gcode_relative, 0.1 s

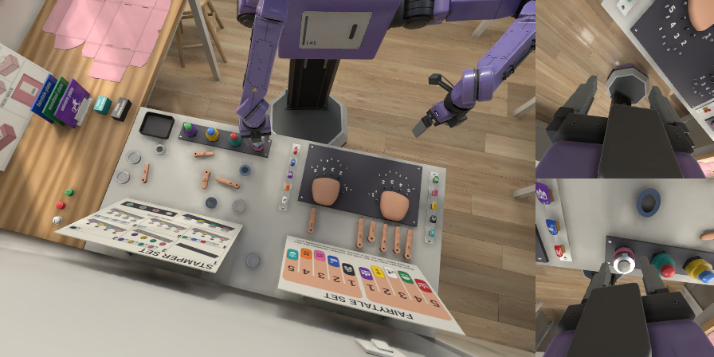R 416 -231 72, 0 0 -100, 15 -99 0, 55. L 400 309 165, 0 0 -100, 41 -91 0, 94. Base. Camera 826 -157 984, -29 -3 -96, -3 100 -3

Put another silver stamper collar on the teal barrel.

T1 G91 G1 X9.5 Y-5.1 Z2.2 A0.0 B0.0 C11.0 S54.9
